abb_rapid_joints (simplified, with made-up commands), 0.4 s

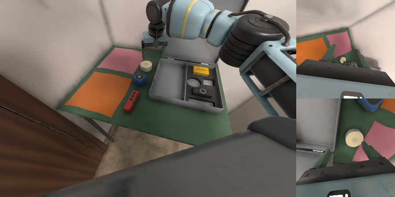R joints 129 19 -95 52 90 -82 38, 715 -185 96, 19 0 -98, 7 100 1, 96. L joints 149 8 -79 45 78 -85 -108, 728 93 397, 62 -9 -78, 42 -81 42, 59. Torso joints 311. Base. Camera 213 -19 421, 56 -15 -81, -27 -96 0
T_ROB_R: MoveAbsJ [128.7,18.7,-94.5,52.3,89.8,-81.8,37.8], v10, fine, tool0;
T_ROB_R: g_MoveTo 96.4;
T_ROB_L: MoveAbsJ [148.6,7.9,-78.5,44.8,78.5,-84.5,-108.4], v10, fine, tool0;
T_ROB_L: g_MoveTo 59.3;
Set_torso [311.0];
Set_base [0.0,0.0,0.0];

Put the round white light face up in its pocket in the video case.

T_ROB_R: MoveAbsJ [125.7,11.0,-94.0,43.1,87.5,-78.9,32.7], v150, fine, tool0;
T_ROB_L: MoveAbsJ [148.6,8.0,-78.5,44.9,78.5,-84.5,-108.3], v10, fine, tool0;
Set_base [0.3,0.0,0.0];
